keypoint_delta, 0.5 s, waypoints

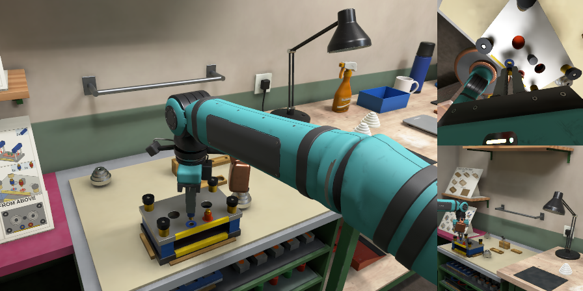R -45 464 607, 0 100 0, 1 0 100, 10. Camera 601, 2 45 89, 100 -4 0

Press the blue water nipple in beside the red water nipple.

R500503497501501511500501491
